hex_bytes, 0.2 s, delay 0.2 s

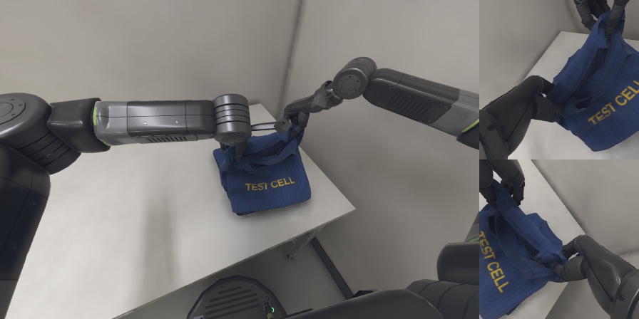R 176 360 442, 3 100 -4, -69 5 72, 0, tips 21 42 123, 20 59 127, 5 56 124, -12 47 119, -28 53 109. L 0 383 354, 1 100 -5, 3 -5 -100, 3, tips 14 -44 124, 22 -61 125, 4 -62 125, -12 -54 120, -27 -58 109. Base. Head -12 45. Camera 1365, 1 74 67, 100 -1 0

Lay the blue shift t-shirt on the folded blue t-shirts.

7C88AA89C82480E7FDFFF8008008008008008008008008008008008008008008007CD7658797CC7FB801FE7800800800800800800800800800800800800800800800800800800800800
